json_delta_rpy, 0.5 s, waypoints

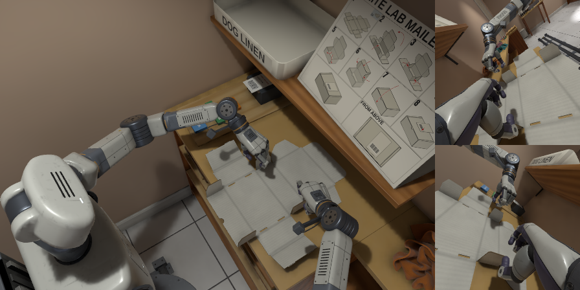R 642 -133 885, 12 27 -96, 36 88 29, 16, tips 17 25 106, 17 69 107, 6 43 74, -10 40 66, -21 39 59. L 620 67 887, 3 -23 -97, -10 97 -23, 24, tips 17 -20 106, 17 -74 107, 6 -43 74, -10 -40 66, -22 -39 60. Base. Camera 189 -404 1894, 30 50 -81, 79 -60 -8

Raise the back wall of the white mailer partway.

{"right": {"position": {"x": 5.3, "y": 0.5, "z": -0.3}, "rotation": {"roll": -7.3, "pitch": 2.6, "yaw": 6.4}, "grip": 0.12, "thumb": {"thumb_x": 0.7, "thumb_y": 1.6, "thumb_z": 0.4}, "index": {"index_x": 0.6, "index_y": -2.2, "index_z": 0.9}, "middle": {"middle_x": 0.0, "middle_y": 0.0, "middle_z": 0.6}, "ring": {"ring_x": 0.0, "ring_y": -0.1, "ring_z": 1.0}, "little": {"little_x": -0.3, "little_y": 0.0, "little_z": 0.9}}, "left": {"position": {"x": -92.4, "y": -56.9, "z": -41.1}, "rotation": {"roll": 12.6, "pitch": 1.5, "yaw": -8.2}, "grip": 0.28, "thumb": {"thumb_x": -1.2, "thumb_y": 2.7, "thumb_z": 0.0}, "index": {"index_x": -1.2, "index_y": -2.7, "index_z": 0.0}, "middle": {"middle_x": 0.0, "middle_y": 0.0, "middle_z": 0.1}, "ring": {"ring_x": -0.1, "ring_y": 0.0, "ring_z": 0.1}, "little": {"little_x": 0.6, "little_y": 0.0, "little_z": 0.5}}}
